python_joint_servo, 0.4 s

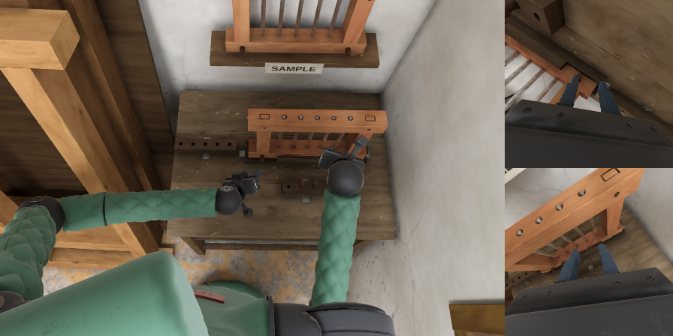R joints -13 5 10 134 4 -81 13, 569 -367 282, 65 -14 -75, -29 -96 -7, 36. L joints 33 26 -88 106 -10 -61 -75, 569 -110 80, 65 -33 -68, 3 91 -41, 36. Torso joints 945. Base. Camera 141 -118 1271, 35 0 -94, 2 -100 0
right.servo_j([-0.219, 0.095, 0.179, 2.346, 0.061, -1.412, 0.228])
right.gripper.move(0.036)
left.servo_j([0.581, 0.451, -1.534, 1.852, -0.172, -1.060, -1.308])
left.gripper.move(0.036)
torso.move(0.945)
base.move(0.000, 0.000, 0.000)

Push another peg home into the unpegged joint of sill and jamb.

right.servo_j([-0.256, -0.064, 0.072, 2.189, -0.498, -1.350, 0.687])
left.servo_j([0.586, 0.458, -1.541, 1.871, -0.163, -1.078, -1.325])
